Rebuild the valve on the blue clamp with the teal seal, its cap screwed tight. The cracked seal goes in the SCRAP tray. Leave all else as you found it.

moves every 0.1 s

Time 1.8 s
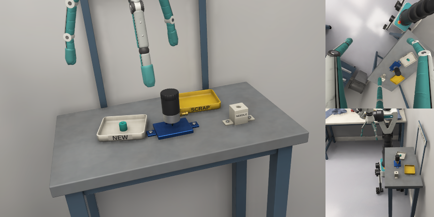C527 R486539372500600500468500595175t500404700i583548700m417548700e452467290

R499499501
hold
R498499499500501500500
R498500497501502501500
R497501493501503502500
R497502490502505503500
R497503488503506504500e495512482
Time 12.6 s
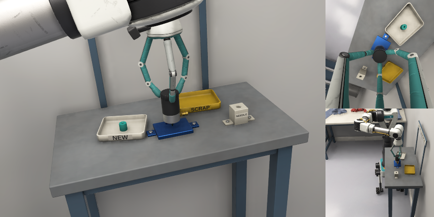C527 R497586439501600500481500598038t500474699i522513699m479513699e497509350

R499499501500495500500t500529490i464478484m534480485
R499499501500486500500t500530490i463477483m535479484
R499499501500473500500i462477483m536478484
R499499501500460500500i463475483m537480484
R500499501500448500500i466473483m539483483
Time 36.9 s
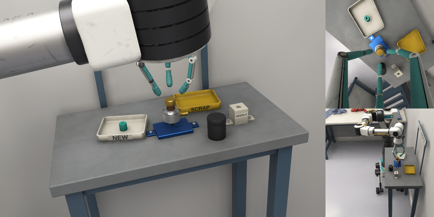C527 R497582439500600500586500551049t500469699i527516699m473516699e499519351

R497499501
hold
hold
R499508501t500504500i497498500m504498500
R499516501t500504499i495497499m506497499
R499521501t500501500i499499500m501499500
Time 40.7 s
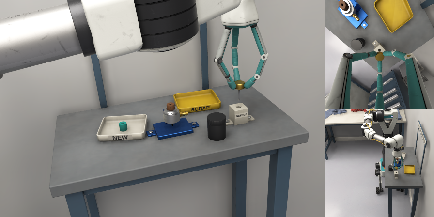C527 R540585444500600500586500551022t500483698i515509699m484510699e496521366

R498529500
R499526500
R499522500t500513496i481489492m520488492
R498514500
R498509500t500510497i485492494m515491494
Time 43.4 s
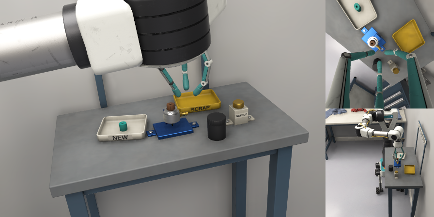C527 R505585440501600500587499550034t500477700i520512700m480511700e499521352

R467501496
R481500498
hold
hold
hold
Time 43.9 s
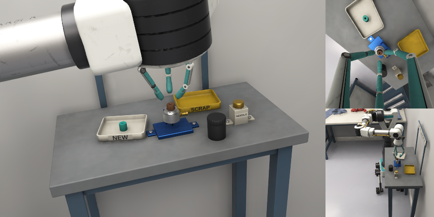C527 R497585439500600500587500550034t500477700i520512700m480511700e499521351

hold
R499508501
R499516501500500501500
R499520500
R499517500t500503500i497498500m503498500
R498512500t500508500i492495500m505497500
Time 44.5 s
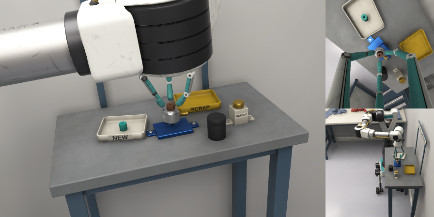C527 R497591439499600500587501550032t500478700i520511700m481511700e499524350

R498508501t500505500i495497500m505497500
Rt500505500i495497500m505497500
Rt500501500i498499499m503499499
Rt500506498i492495497m507496497
Rt500508497i489494496m510494496
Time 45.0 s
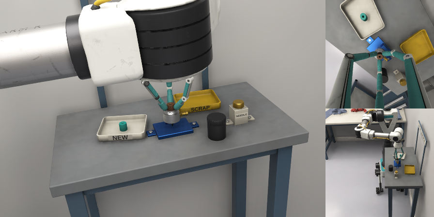C527 R497593439499600500587501550018t500485699i513507699m486508699e499525350

Rt500506498i490495497m509495497
Rt500507498i490495497m510495497
R499497500t500508498i489494496m511494496
R499494500500500499500t500509497i488493495m512493495
R499488500t500510497i486492495m514492495
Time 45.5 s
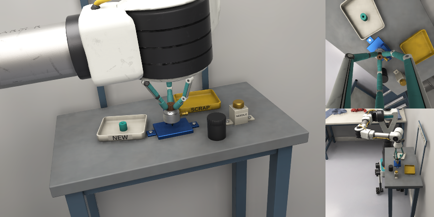C527 R497593439499600500587501550015t500487699i512507699m487507699e499525350

R498483501i485491494m515492494
R502481507t500512496i484490493m516491494
R508483519i482489493m517490493
R517488533t500514495i481489492m519489492
R524492545
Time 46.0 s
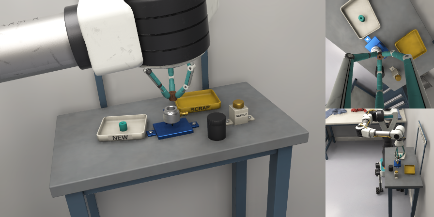C527 R500586444500600500587500550014t500487698i511506699m488507699e499522355

R528497552
R530501555i481488491m520489492
R528509552500500499500
R525518546
R519525535
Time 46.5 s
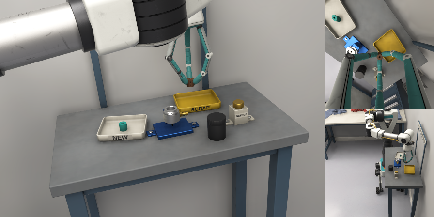C527 R511587462499600499587501550014t500487698i511506699m488507699e493522378

R512528522
R506523511
R502514504
hold
hold
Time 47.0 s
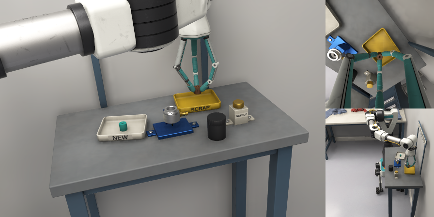C527 R516597470500600500587500550014t500487698i512506699m488507699e490527384

hold
hold
R498509501
R498519501
R498523501
R498520501
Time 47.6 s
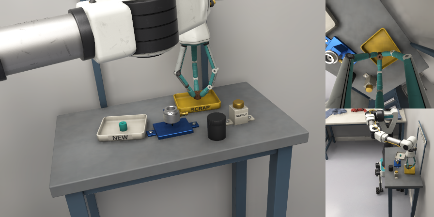C527 R516602470500600500587500550014t500487698i512506699m488507699e490529384

R498513501
R498509500t500511496i485491494m514491494
Rt500504499i495497498m505497498
R499501500500501500500t500499500i501500500m500501500
Rt500499500i501501500m499501500
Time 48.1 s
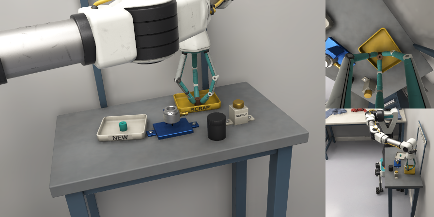C527 R516606470500600500587500550015t500487699i512507699m487507699e490531384

Rt500498500i501501500m499501500
R498499501500501500500t500498500i501501500m498501500
Rt500494500i505503500m495502500
Ri506503500m495503500
R499499500t500495500
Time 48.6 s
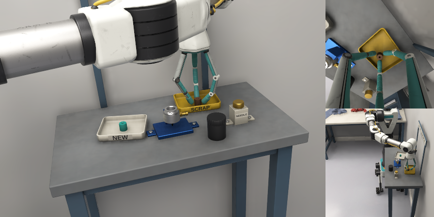C527 R516606470500600500588500548028t500480699i518510699m482510699e490531384

Rt500498501i502501500
hold
R499499499
hold
hold
R499499500
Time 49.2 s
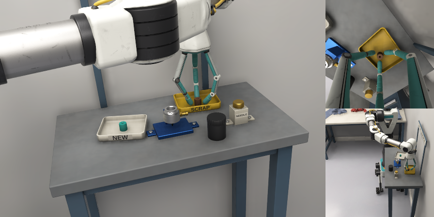C527 R516606470500600500588500548032t500477700i520511699m481511699e491531384

Rt500499500
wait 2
R499495501
R499490501
R498483501
R497477500
R492470496
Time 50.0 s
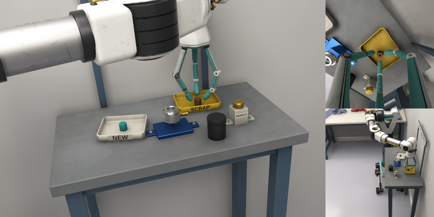C527 R516603470500600500588500548033t500477700i520511699m481511699e490529384

R485467492
R471469484
R458477477
R448486471
R444493468
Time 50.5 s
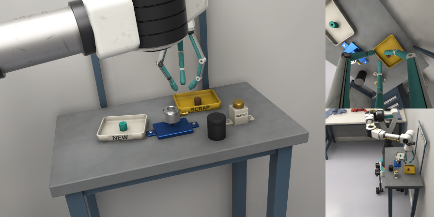C527 R504591464501600500588499548033t500477700i520511699m481511699e494524375

R442497467
R442499468
R442500468
R443501469
R446504470
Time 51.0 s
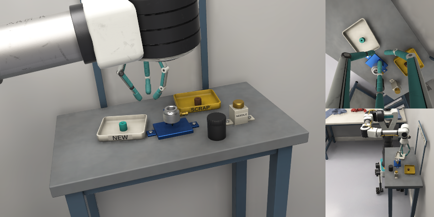C527 R480591451501600500588499548033t500477700i520511699m481511699e497524363

R451508473
R462514479e502505491
R474518486
R486514493
R493508498
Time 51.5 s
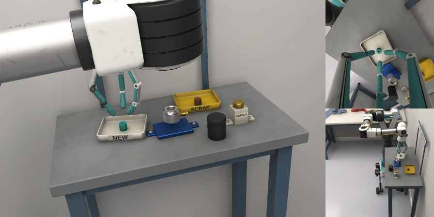C527 R466596442500600500588500548033t500477700i520511699m481511699e498526360

hold
hold
hold
hold
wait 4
R499509501
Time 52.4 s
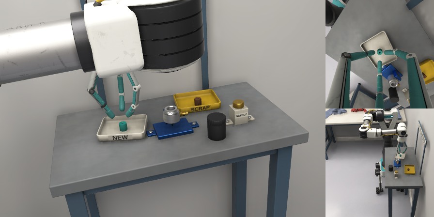C527 R465597442500600500588500548033t500477700i520511699m481511699e498526360

R498518501
R498523501
R498519501t500503500i498499500m502499500
R499514501t500509500i493496500m507496500
R499509501t500502500i498499500m502499500
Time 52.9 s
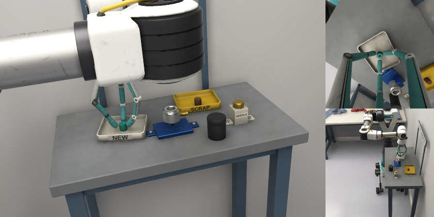C527 R465605442500600500588500548022t500483700i516508699m485509699e498530360

R499505501t500507497i491495497m509495497
Rt500505500i497499500m502498500
Rt500503501i497499501m502499501
Rt500501499i497498499m503498499
Rt500507496i488492495m513493495
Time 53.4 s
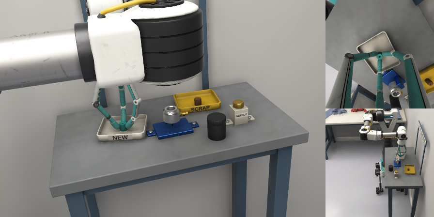C527 R465606443500600500588500548017t500485699i512507699m487507699e498531360

Rt500513494i481489491m520489491
R499497500i482490492m518490492
R499494500
R499488500
R498483501
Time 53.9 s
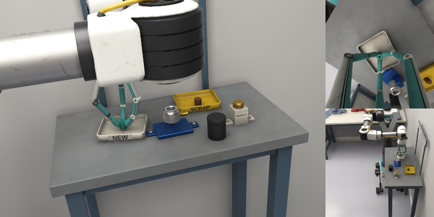C527 R465604443500600500588500548014t500486698i511506698m488507698e498530360

R500476500
R503469500
R513464499
R526463498
R539469497
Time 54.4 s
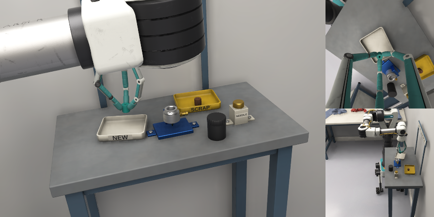C527 R471591442500600500588500548014t500486698i511506698m488507698e498524358

R549478496
R553489496
R553495496
R547499496
R539500497
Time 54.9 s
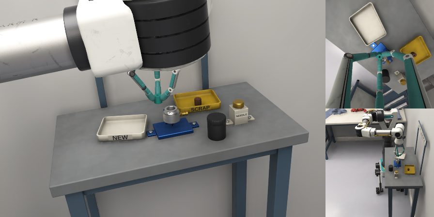C527 R490587440499600500588501548014t500486698i511506698m488507698e499522352

R527501498
hold
R505500500500500499500
Rm518491492
hold
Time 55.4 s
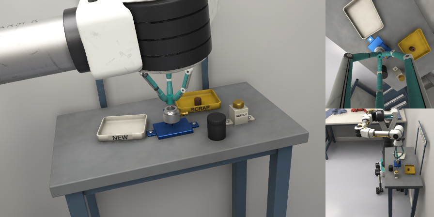C527 R497588439500600500588500548014t500486698i511506698m489507698e499523351

hold
R498504500
R498509500
R498513500
R499512501
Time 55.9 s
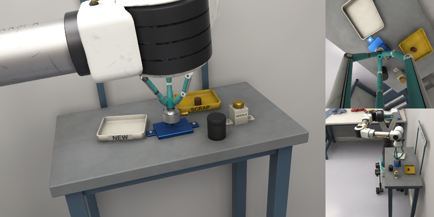C527 R497591439500600500588500548014t500486698i512506698m489507698e499524350

R499510501
R499507501
Rt500511497i482490492
hold
hold
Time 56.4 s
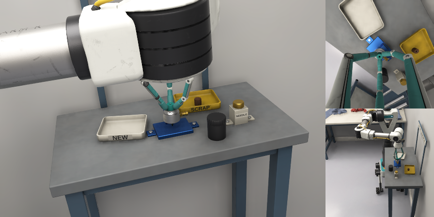C527 R497593439500600500588500548014t500486698i512506698m489507698e499526350

hold
R498499501500501500500t500506499i491495497m509495497
R498499501500502500500t500500499i500500501m500500501
Rt500499500i501501500m499501500
Rt500499500i501501500
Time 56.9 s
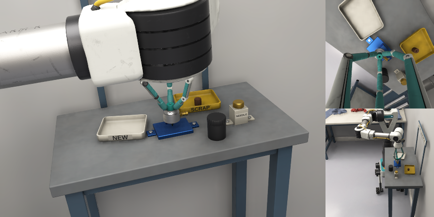C527 R497593439500600500588500547018t500484698i513507699m487508699e499526350

Rt500498500i502501499m499501499
R499499500t500497500i502501500m498501500
Rt500498500i502501500m498501500
Rt500499500i503502500m498501500
R499497501t500494501i507504501m493503501
R499494501t500492501i507504501m493504501
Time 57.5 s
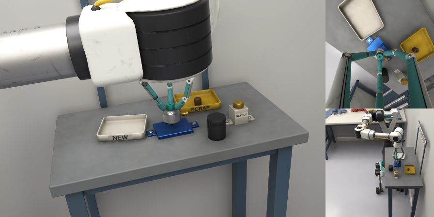C527 R497593439500600500588500547027t500480698i518510699m483510698e499526350

R499488501i505503501m494503501
R498483500
R505481501i501501500
R518483503
R534488506
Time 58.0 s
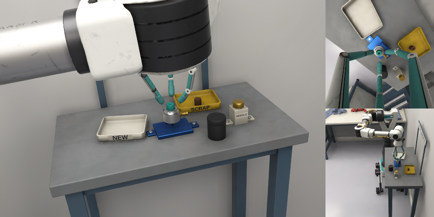C527 R499587439500600500588500547040t500474699i523513699m477513699e499523351

R547492507
R555496508
R558497509
R559500509
R559502509
